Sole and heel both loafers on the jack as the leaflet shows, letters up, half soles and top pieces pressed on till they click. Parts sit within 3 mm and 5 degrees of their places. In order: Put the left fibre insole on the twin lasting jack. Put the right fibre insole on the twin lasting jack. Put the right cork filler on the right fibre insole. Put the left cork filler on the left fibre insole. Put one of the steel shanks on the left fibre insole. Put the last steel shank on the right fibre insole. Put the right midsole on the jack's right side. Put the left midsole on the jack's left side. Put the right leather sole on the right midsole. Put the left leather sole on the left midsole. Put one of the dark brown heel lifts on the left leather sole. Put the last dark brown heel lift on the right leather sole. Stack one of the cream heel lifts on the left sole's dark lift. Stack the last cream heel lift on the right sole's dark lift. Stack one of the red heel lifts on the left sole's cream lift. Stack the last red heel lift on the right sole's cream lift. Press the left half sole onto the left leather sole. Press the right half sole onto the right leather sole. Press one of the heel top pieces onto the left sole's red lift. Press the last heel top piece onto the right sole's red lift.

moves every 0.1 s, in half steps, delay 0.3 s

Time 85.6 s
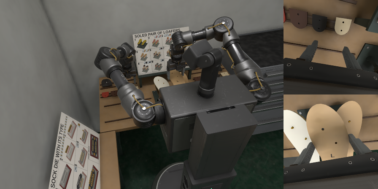C544 R538719509500600500596500527092e598631496 L457740522500600500599500512068e440645467

R445504492 L408544508
R472502496 L428534510e497544505
L452524506
L476512503
hold
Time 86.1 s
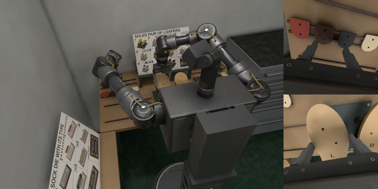C544 R517720507500600500596500526092e575634490 L432752524500600499599500515068e434658466

L500498500
hold
L500500500500498500500
hold
hold
R502504500493496497500 L502510502
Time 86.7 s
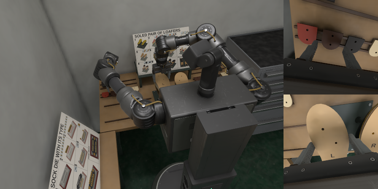C544 R516721506500600500596500526092e574635489 L427755524500600499599500515068e434663467

R502510500489494496500 L500522502
R502516500 L500532502
R500518500 L500534502
R502518500 L502530500
R502520500 L502524498
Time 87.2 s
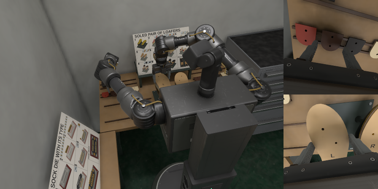C544 R517722506501600495596500529092e573636489 L427758525500600499599500516068e435665467

R502522500500500500500 L500514500502500500500
R500522500
R500514500
hold
hold
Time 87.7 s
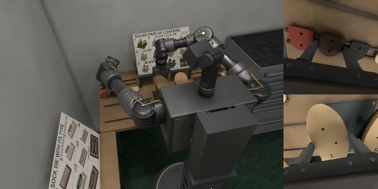C544 R517727506502600495596500529092e572639490 L427764525500600500599500516068e436669468

L500500500500500500460
L500500500500500500460
L500500500500500500460
L502500500500500500460
L502500500500500500490
L500500500500500500490
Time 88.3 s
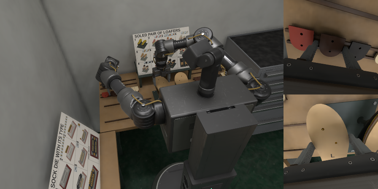C544 R517728506502600495596500529092e572640490 L427764525500600500599500516059e436669468

L500500500500500500490
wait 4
R500500500500500500514 L502482498
L507462494
L529444483
R502496500 L555440470
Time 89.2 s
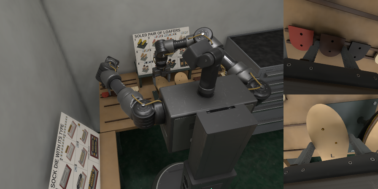C544 R517728506502600495596500529092e572640490 L427764525500600500599500516059e436669468

R502482502 L576442457
R510466506500500500490 L587446450
R537464520502502500490 L592448445
R567472534502502502465 L595448446
R590486548504504501500 L597448446e504450489
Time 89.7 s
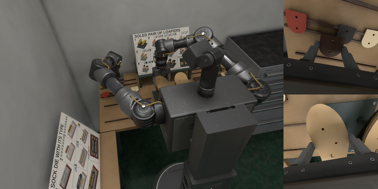C544 R517726507502600495596500529099e572640490 L439751518500600500599500516059e429659463

R600494554504504501500 L599448448e516448497
R600498554504504501500 L594448445e522444499
R600496556504504501500 L592448445e528444504
R600498554504504501500 L592450445e532446507
R602498555506504501500 L596450444
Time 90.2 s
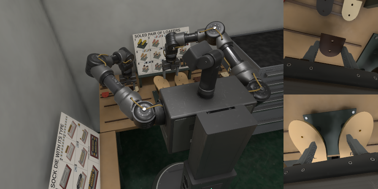C544 R535722517501600498596500526076e588635495 L462738505500600501599500516059e427649459

R602500555506504501500 L597450446
R600506554506504501500 L595452446e552448511
R596518553506506501500 L596458444e564440511
R593532551506506501500 L598464444e569448514
R586552547504506501500 L602476443e571468523
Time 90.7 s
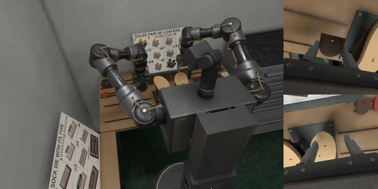C544 R560721531499600503597500523070e610634498 L485725492500600501599500516059e435637460

R577568544504504501500 L602488443e578480528
R568584538506504501500 L598502444
R561590534506504501500 L593508447
R555588529506504501500 L573508457
R549580528506504501500e532562507 L549506471
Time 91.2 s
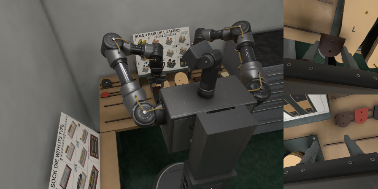C544 R582733542499600507598500519070e626640500 L509719478500600500599500516059e452626465

R540564522e528552504 L523504485
R523542513e517538502 L509502496500502500500
R512520508e510516500 L500500500
R502506502502500500500
R500500500
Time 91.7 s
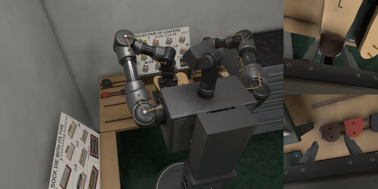C544 R594753549498599511599500516070e634655503 L523720470500600500599500516059e466626470

hold
hold
R495510503 L500508500
R491522504500502502500 L500514500500498500500
R491532504 L500520500
R495534503 L500522502
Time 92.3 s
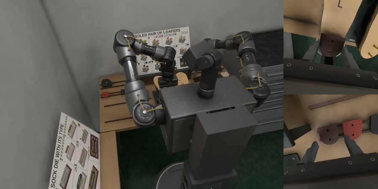C544 R595754550499599512599500516070e635657503 L523720470500600500599500515059e467625470

R496532501 L500524500
R498526500 L500524498
R500516500 L500516498
hold
hold
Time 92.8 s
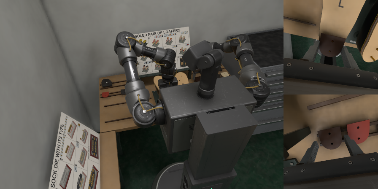C544 R593761551498599512599500515070e632662504 L523725470500600500599500516059e467629472

R500500500500500500460
R500500500500500500460
R500500500500500500460 L500500500
R500500500500500500460
R500500500500500500490
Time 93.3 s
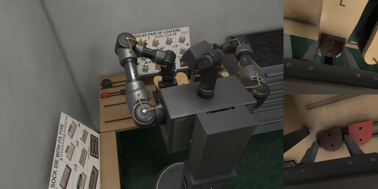C544 R593763551498599512599500515069e632664504 L523727470500600500599500516059e468631473

R500500500500500500490
R500500500500500500490
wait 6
R500484498 L500500500500500500513
R499464494
R493442479
R487430460 L500496500
R479424441 L500480500
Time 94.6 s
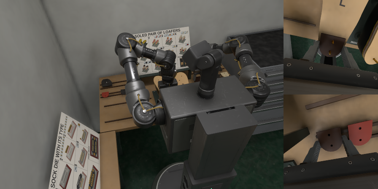C544 R593763551498599512599500515059e632663504 L523727470500600500599500516059e468631473

R474422428 L497462503500500500497
R473424422e515440484 L480450521502500500500e471460472
R473424422e509440484 L458450542504498499500
R472424420e506442482 L435462566506498501500
R472426420e502442481 L421478581509498502500
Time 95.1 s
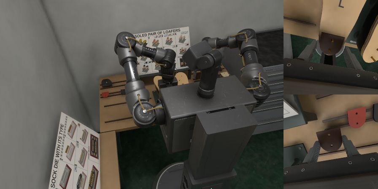C544 R590746540498599512599500515059e638652501 L523724471500600500599500516069e467628471

R470430421e496446482 L415496588509498502500
R467434417 L417506588509498502500
R460444412 L416524586509498502500
R455456407 L418538585511498502500
R447472407 L425556578511498502500
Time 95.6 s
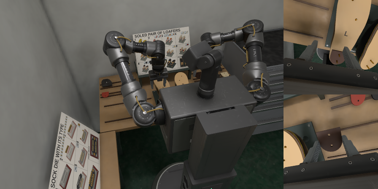C544 R583728521498599512599500515059e639637497 L507716486499600505599500517069e454624465

R442486404 L428568575511498504500
R438498405e422476499 L433576570511498504500
R438506405e412480499 L435580569511496502500e482556512
R440510411e407484498 L435580568511496502500
R443510416 L435580568511498502500
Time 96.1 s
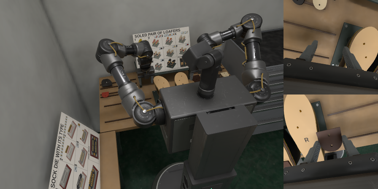C544 R572718499498599512599500515059e630628495 L488726506498599512598500519069e444634465

R458508438 L438576565511498502500
R470504457 L444572561509498502500
R485502479 L457556548509498502500
L473540535
L488520519
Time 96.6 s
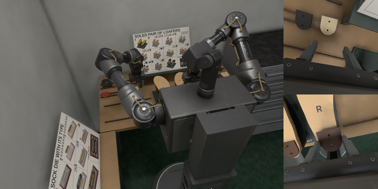C544 R558720478498599512599500515059e609624494 L472746523496598519598500521069e440649468

hold
hold
hold
hold
R500506500 L505510505
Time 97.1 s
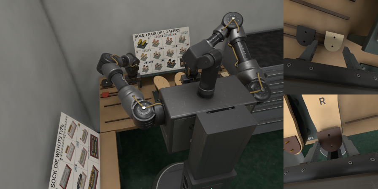C544 R556720476498599512599500515059e606624494 L465754531495597523598500522069e440656470

R502514502 L510520508
R502520502 L510532508
R500522502 L506534507
R500524500 L503532503
R500526500 L500528500
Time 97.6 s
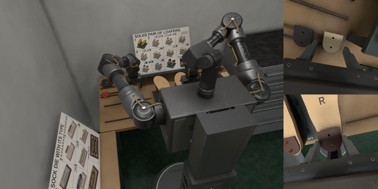C544 R556722476498599512599500515059e605625494 L466757532495597523598500522069e441657470

R500518500 L500516500
hold
hold
L500500500500502500460
L500500500500502500460
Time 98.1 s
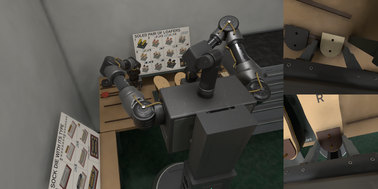C544 R556727476498599511599500515059e603630496 L467763532495597523598500522069e443663472

L500500500500500500460
L500500500500500500460
L500500500500500500490
L500500500500500500490
L500500500500500500490
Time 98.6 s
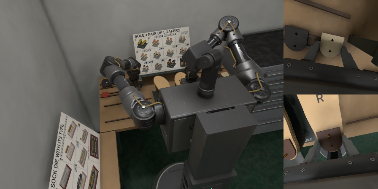C544 R556727476498599511599500515059e603630496 L467763532495597523598500521056e443663472

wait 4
R500500500500500500513 L502480498
L505460493
L519440473e487452487
R502498498 L532434448e484442481
R502482498 L544432429500502500500e483436477
R504466501500500500497 L551434417
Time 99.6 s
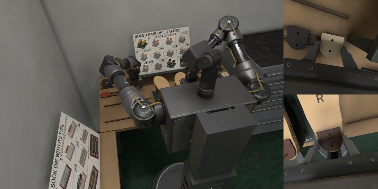C544 R556727476498599511599500515069e603630496 L467760532495597523598500521056e442660471

R518452518 L554436412
R539454537 L556436412498502500500
R561468556 L557436414
R577488569e606504499 L559436413498502500500
R584504576e608516499 L556436412498502500500
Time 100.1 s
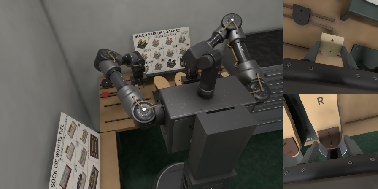C544 R558721477498599511599500515069e607626495 L477744515495597524598500520056e439646466

R582512574 L556438412
R581522572498500498500e590522492 L560440411498504500500e543434491
R581530572e579518487 L567446414e556432496
R581536572e571524488 L579458421e577440504
R579538571500500500500e568534491 L591474429498502498500e595450514
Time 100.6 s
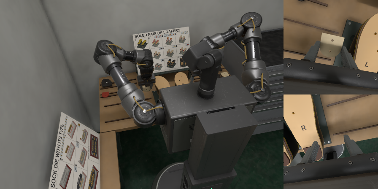C544 R575718493498599511599500515069e633627494 L491728494496597524598500518056e442632463

R577538571 L597490440
R577540573 L598502450
R579540571500500498500 L578508464498502500500
R579540571 L555508478
R575538572 L528504490
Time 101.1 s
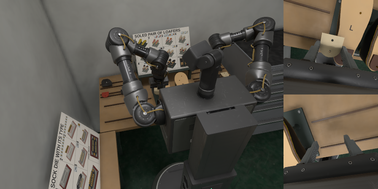C544 R595727511498600509599500515069e651634492 L511719476496597524599500516056e462618464

R573538570500500500500
R575538570
R577538571500500500500
R579538573
R575538572500500500500e498540511
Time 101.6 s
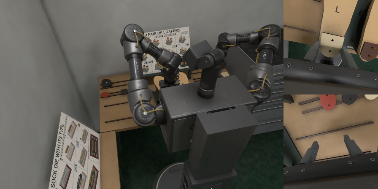C544 R614737529499600508599500516069e661644490 L523720470496597523599500515056e477618467

R575538572e491552516
R575538570500500498500e480552521
R570536569
R563534564
R550526550500500500500e466540524
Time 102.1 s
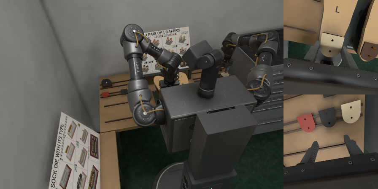C544 R634747546499600506599500516069e662654492 L523720470496597523599500515056e477618467

R532516534e469534519
R514508517
L500500498
hold
hold
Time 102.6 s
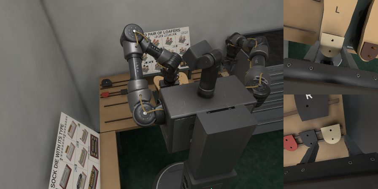C544 R649754560499600505599500516069e654664497 L523720471496597523599500515056e477618467

hold
R498510498 L500506500
R499522496 L500514500
R499534494 L498518500
R499536496 L498518500
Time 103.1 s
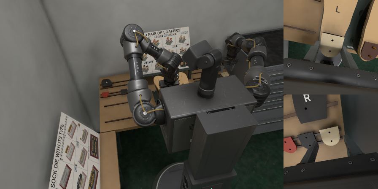C544 R649754560499600506599500516069e653665498 L523720470496597523599500515056e477618467

R500530498 L500518500
R500524498 L500518500
R500514498 L500510500
L500504498
hold
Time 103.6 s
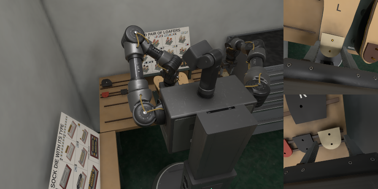C544 R649761560499600506599500516069e653669498 L523724470496597523599500515056e478621470

hold
hold
R500500500500500500460
R500500500500500500460
R500500500500500500460
R500498500500500500460
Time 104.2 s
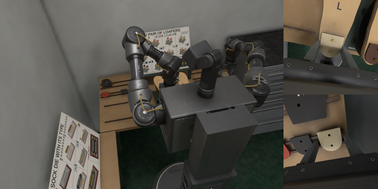C544 R649763559499600506599500516069e653670498 L523726470496597523599500515056e479622470

R500500500500500500490
R500500500500500500490
R500500500500500500490
hold
hold
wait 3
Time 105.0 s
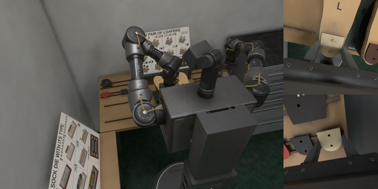C544 R649763560499600506599500516056e653670498 L523726470496597523599500515056e479622470

R498480498 L500500500500500500513
R492460493
R472446475
R449444454 L500496498
R433446437 L498482498
R423450429 L494466499500500500497
R418456424 L469456501
R416456424 L439454501498500498500e417466459
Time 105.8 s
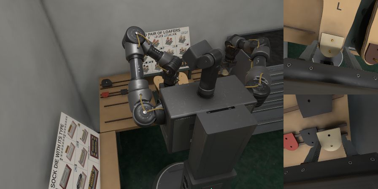C544 R644755555499600506599500516056e659663495 L523725470496597523599500515069e479622470

R414456425e497458495 L409468506
R411454423e484448500 L393484509496500499500
R413456423e476452503 L390504520
R416456424e468450505 L397516533496500499500
R418458426e462448506 L403528544494500501500
